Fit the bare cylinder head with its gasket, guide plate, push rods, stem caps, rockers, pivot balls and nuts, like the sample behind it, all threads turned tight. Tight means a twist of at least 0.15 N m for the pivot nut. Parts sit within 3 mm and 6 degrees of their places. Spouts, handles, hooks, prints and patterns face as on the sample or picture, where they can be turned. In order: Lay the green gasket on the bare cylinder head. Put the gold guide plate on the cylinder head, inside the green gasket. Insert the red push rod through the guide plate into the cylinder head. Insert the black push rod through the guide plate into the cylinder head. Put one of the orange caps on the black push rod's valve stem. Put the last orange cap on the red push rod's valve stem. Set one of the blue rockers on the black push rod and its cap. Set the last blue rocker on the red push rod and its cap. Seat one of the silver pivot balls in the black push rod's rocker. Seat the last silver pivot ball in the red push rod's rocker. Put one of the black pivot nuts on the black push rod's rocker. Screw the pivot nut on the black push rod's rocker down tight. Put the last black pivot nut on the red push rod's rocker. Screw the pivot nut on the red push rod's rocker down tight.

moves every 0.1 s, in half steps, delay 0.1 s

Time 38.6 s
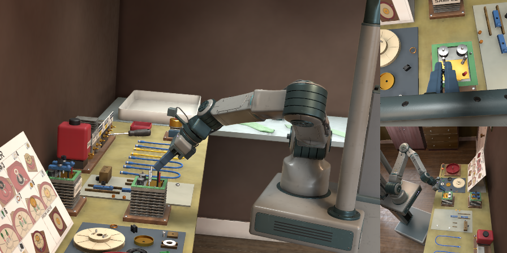C514 R481638669435576504505500600003e571568600

R500530500e487524494
R500520500e491514496
R501512502e494510499
R500504500e497504499
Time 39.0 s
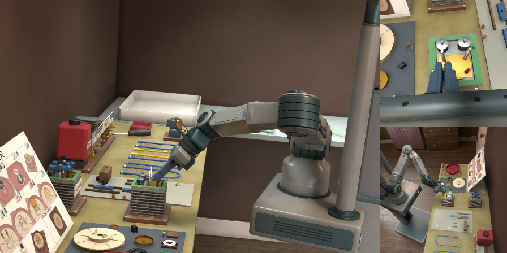C514 R481646669435576504505500600003e568574599

Re500502500
hold
hold
R501502502499500498513
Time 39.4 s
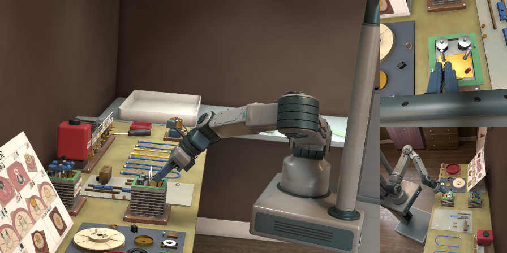C514 R481646669435576504505500600003e568574599

hold
R500500500500500500500
hold
R500492500
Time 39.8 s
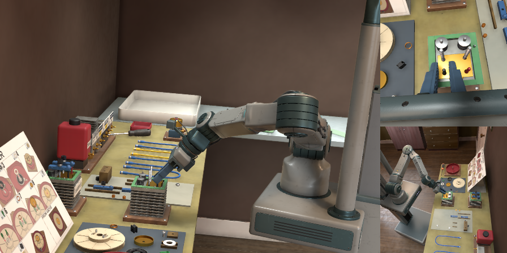C514 R481646669435576504505500600016e568574599

R501482502
R500462500500498500500
R500440500500496500500e520456513
R484436512500490500500e493454526
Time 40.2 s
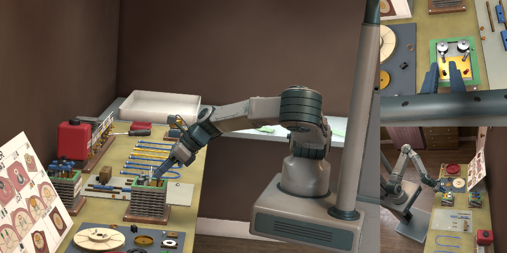C514 R481639669435576503504500600016e570568601

R460450534499482498500e442460543
R436478556499476498507e394474561
R423504569499476498500e372492571
R422524572500478500500e370508574
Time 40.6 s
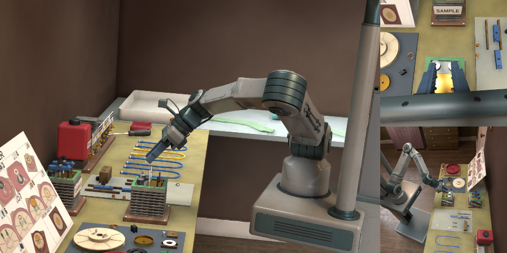C514 R470633679436576493489500599023e553563612

R426538570500478500500e375524579
R430552565500478500500e383538578
R436566559500478500500e395550577
R443578552500480500500e408558572
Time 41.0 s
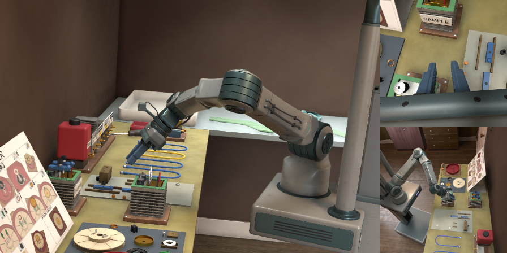C514 R457641691438577485476500597023e534567624

R452588547500482500500e419566570
R460590537500482500500e431572560
R469588529500484500500e446566550
R479574520500488500500e462554541
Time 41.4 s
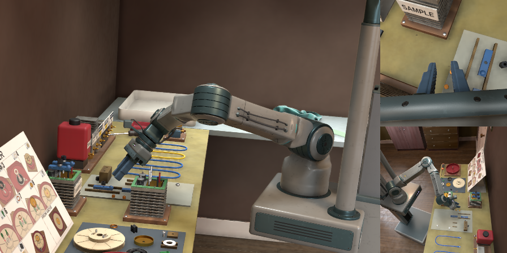C514 R447661701441577476462500592023e514583640

R487550513500492500500e476538527
R494526506
R499510503
R501502502
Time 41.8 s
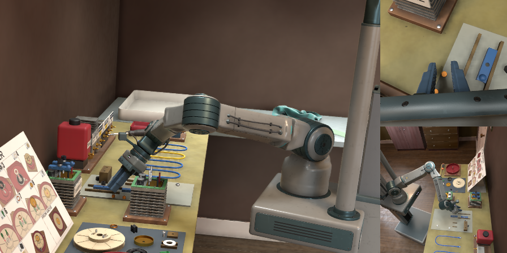C514 R445668702442577474458500591023e511588644

hold
hold
R500504500
R502508499
R502516499
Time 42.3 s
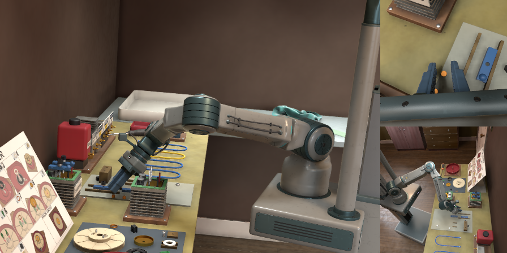C514 R445669702442577474458499591023e511588644

R502520499498500501500
R500520500
R501514502
hold
